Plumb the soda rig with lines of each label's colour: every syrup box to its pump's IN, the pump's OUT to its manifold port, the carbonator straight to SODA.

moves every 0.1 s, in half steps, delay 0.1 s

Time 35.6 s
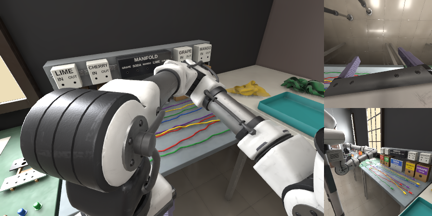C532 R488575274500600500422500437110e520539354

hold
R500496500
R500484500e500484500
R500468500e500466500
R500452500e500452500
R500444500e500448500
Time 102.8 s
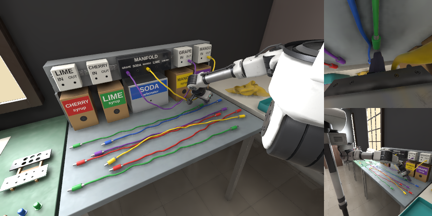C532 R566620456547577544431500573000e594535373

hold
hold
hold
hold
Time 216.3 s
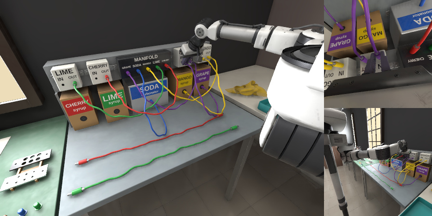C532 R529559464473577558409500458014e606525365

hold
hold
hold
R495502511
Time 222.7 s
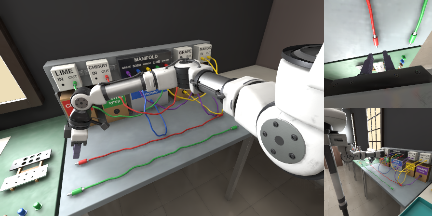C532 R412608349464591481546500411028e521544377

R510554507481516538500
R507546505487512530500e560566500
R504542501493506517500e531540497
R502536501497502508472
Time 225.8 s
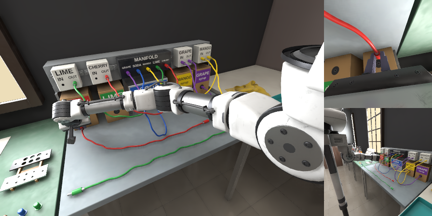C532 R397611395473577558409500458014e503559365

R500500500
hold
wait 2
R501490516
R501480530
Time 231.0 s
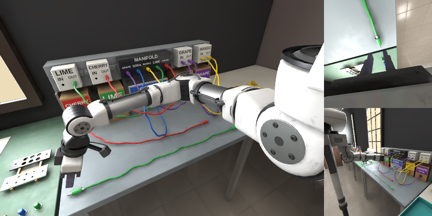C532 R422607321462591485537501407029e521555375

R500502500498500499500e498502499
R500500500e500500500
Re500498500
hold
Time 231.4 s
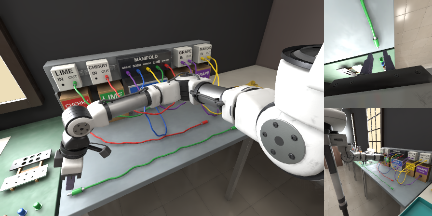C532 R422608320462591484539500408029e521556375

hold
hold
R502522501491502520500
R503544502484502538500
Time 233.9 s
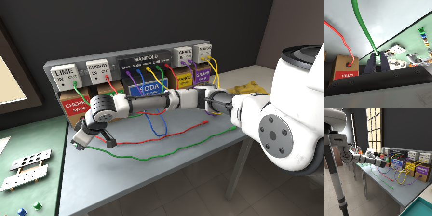C532 R420599355438577517474500404014e538567377

R574514594500574500500e529520496
R586524583500576500500e532526493
R592534582501574498500e533530491
R586540587501568498500e530530489
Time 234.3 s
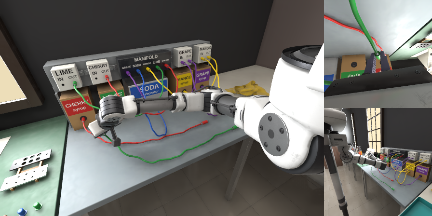C532 R435602373454577545429499429014e544571376

R550536600501552498500e515518493
R512528610501532498500e498502499
R482518604501516498500e485490504
R472512590e482488505
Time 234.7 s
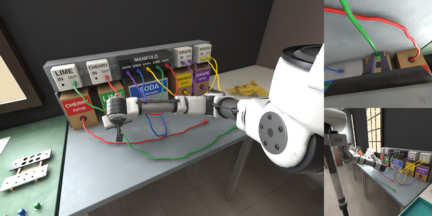C532 R443608391470577557411500454014e548574375

R472510573e481488504
R477510559e486490503
R486506534
hold
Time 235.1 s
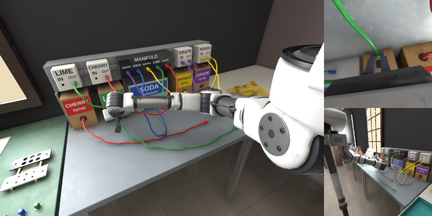C532 R438611408472577558410500456014e544572375

hold
hold
hold
hold
R501490516
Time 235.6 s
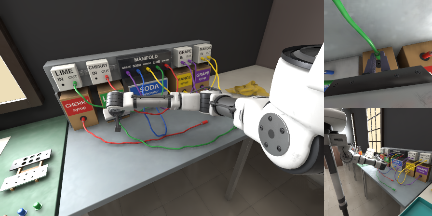C532 R438611409472576558410500456014e543572375

R502480528
R499482533
R491492528
R486500527
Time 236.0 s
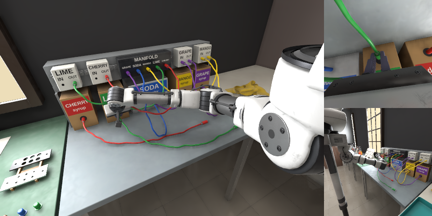C532 R438608413472577558410500456014e543570376

R484500528
R480500533500502500500
R475500536499504502500e470486501
R478502536
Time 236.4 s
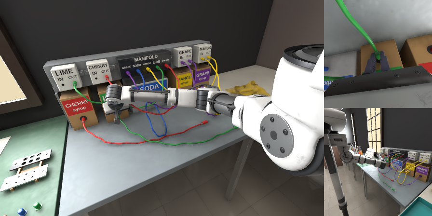C532 R435608418473578557410501457014e540569376

R486502527503502502500
hold
hold
hold
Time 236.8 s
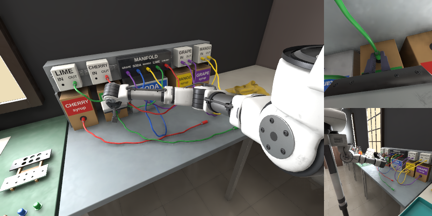C532 R433609420474578557409500458014e537568376

hold
hold
R491502523
R485504533
R485502533500500500500
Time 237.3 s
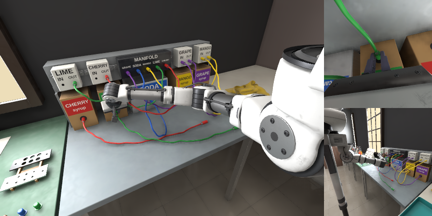C532 R432609421474578557409500458015e537568376

R487500530497500501500
R489500524497500501500
hold
hold
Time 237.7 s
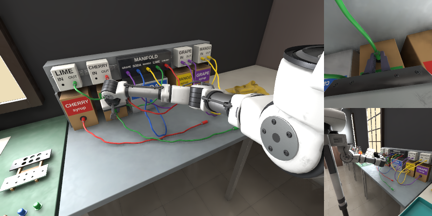C532 R432609422476581553409500459014e534566376

hold
R496500509511498505500
R500500500516498508500
R501500498
hold
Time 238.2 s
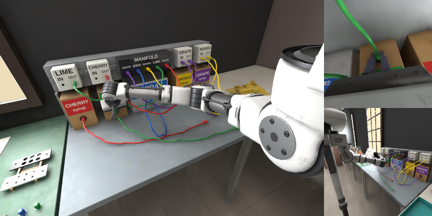C532 R432609422475579556409500459015e535567376

R501500498
hold
hold
R501500498503498499514
hold
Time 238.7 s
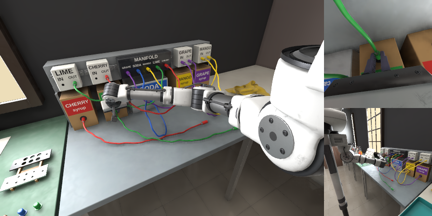C532 R432609422474577558409500459014e536568376

hold
hold
R500500500502500501500
hold
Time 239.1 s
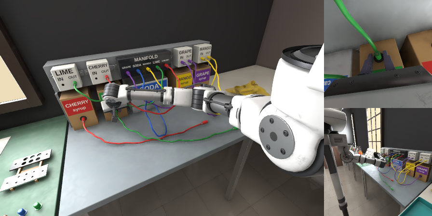C532 R432609422473577558409500458028e536568376

hold
hold
R511476476e514486507
R525456449
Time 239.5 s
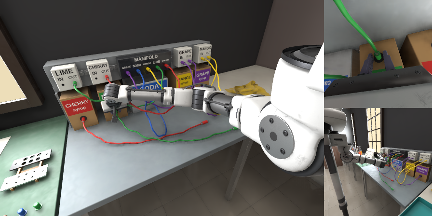C532 R432609422473577558409500458028e537568376

R538454419
R545474402e539512500
R551488390e538516497
R559494385498502499500e538522494
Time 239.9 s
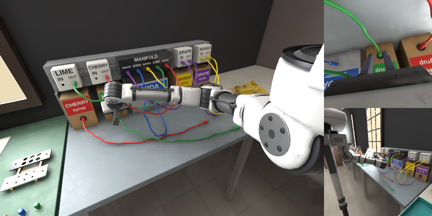C532 R440601405473576559409500458028e543568377

R564496381497504498500e532524493
R568496382495506497500e524522493
R580492390491510496500e524520493
R595488403485516494500e531490504
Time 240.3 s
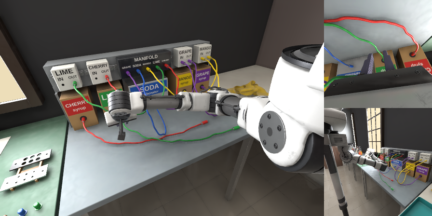C532 R453600382475578558408500460028e550572376

R610482420477522491500e543446519
R623478434473528489500e556412528
R631476447471534490500e571400524
R634474456468536490500e592394514
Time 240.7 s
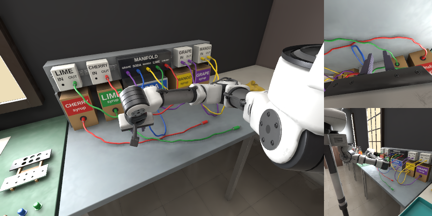C532 R475596366487587548403499475028e559564378

R636474472466540494500e616388497
R637476487466544496500e642378476
R635480508467546499500e656408449
R633482525470548501500e657460426
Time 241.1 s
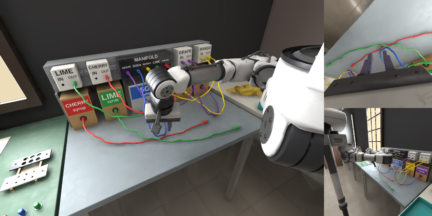C532 R501591362500596530400499503028e581542378

R628488539474550502500e649502413
R628496544481550504500e630516402
R625504547489550502500e615518399
R626510550497548501500e600512396
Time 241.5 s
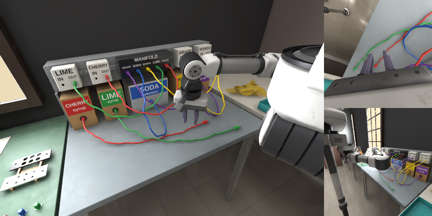C532 R527589370504599513407499536028e611539362

R626520550502548497500e582508401
R625526551506548495500e565506409
R623534550510548490500e552506420
R623538550513546487500e539504429
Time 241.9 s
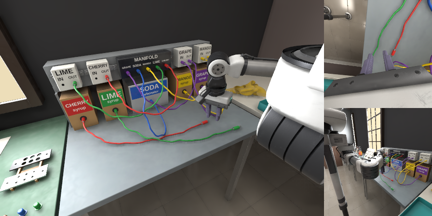C532 R553594380510599512424500565028e629541342

R621542549514546483500e527502446
R621546549515546479500e520504460
R621548549514544476500e512500475
R614548546514542476500e507500486
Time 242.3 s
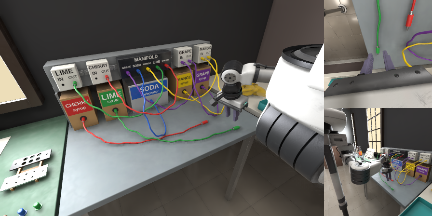C532 R578603389526595515449501586028e635542330

R575530529510526482500e499504497
R528510512506510492500e500500500
Re498500503
hold
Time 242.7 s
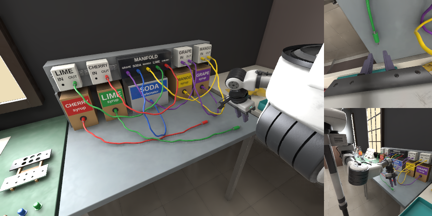C532 R591608394538591515463500593028e636543328

R499500502500500500500
hold
hold
hold
R485520497506500480500
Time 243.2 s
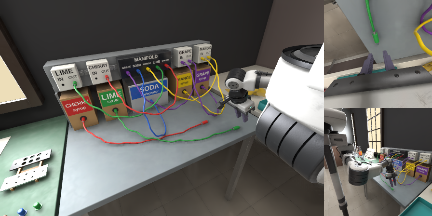C532 R590608394538591515463500593028e636543328

R475540495514502461500e464494577
R470552494515500460500e450484594
R481546496513500470500e459494571
R491542496508500484500e472512541
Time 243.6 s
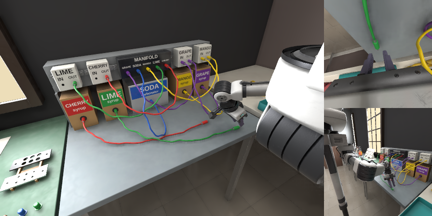C532 R586614394554581521464500593028e630542340

R497536498503502495472
R500522500
R500508500
hold
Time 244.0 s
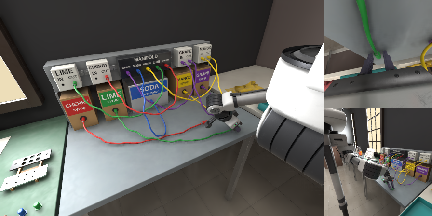C532 R585621393560576523465500594028e626544345

hold
hold
hold
hold
R498466499500498500500
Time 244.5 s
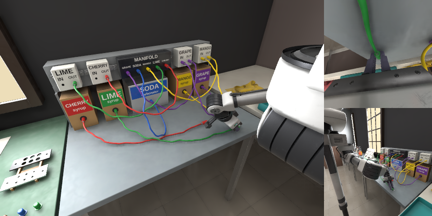C532 R585621393560577523465500594014e626544345

R493430495500494500500e504438501
R471406490500484500500e493408510
R442406485499472502500e479394520
R416410484493462510500e479400513
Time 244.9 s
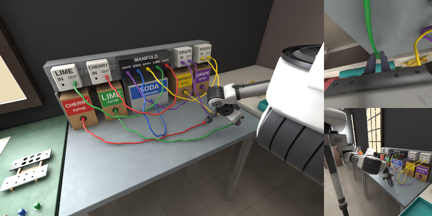C532 R583610392559576526460500592014e626534345

R406412485485458519500e491420496
R406408485474460531500e507450476
R411408481467464538500e518476466
R405416476470470533500e499484494
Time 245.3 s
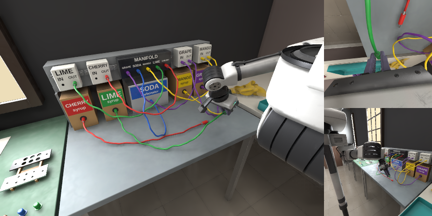C532 R565592389541585532437501578014e624518345

R392432470483472518500e467482538
R382460468505474496500e422466582
R378482465525478481500e376452611
R376494466536480476500e336450620
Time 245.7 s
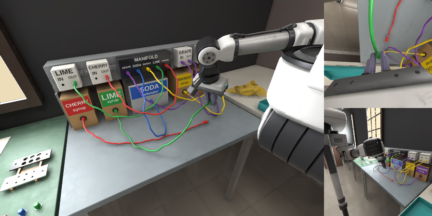C532 R545578383524593529423501563014e618513351

R374494465535478478500e310458608
R371488465527476485500e311472582
R368478466517474492500e330480554
R367470465507474497500e354486533
